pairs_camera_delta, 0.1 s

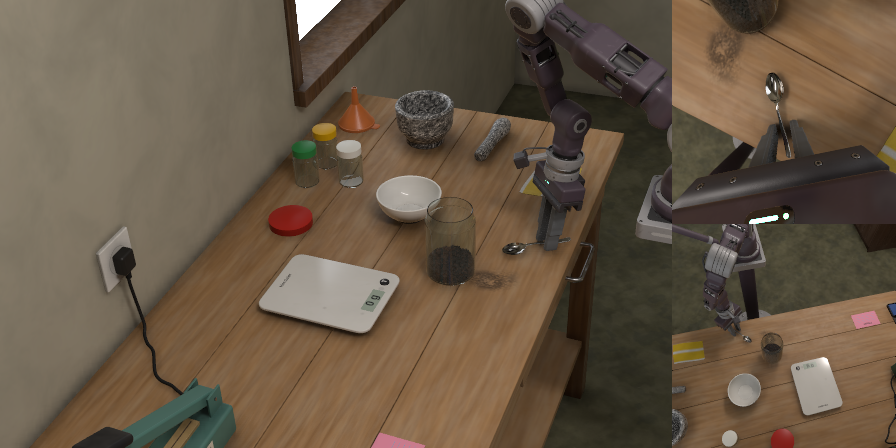R 402 29 1974, -6 84 55, -28 -54 79, 23. Camera 1203, -7 -81 -58

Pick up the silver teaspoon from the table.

position x=+1 y=+5 z=+3 rotation rx=+0.0 ry=+0.0 rz=-0.1 grip=-23
